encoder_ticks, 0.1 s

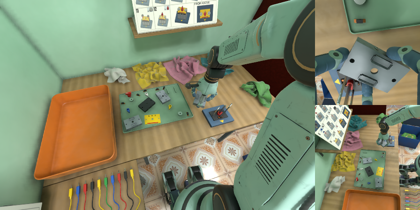R joints 13 9 115 4 45 17, 388 -91 113, 1 1 -100, 83 -55 0, 62, tips 0 -38 146, 34 20 146, -35 20 146. Torso joints 196. Base. Camera 47 197 633, 55 -10 -83, -18 -98 0
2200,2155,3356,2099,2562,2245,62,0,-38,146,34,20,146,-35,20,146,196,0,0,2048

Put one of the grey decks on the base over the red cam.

2284,2105,3370,2109,2607,2389,47,0,-30,144,23,14,144,-24,14,143,196,0,0,2048
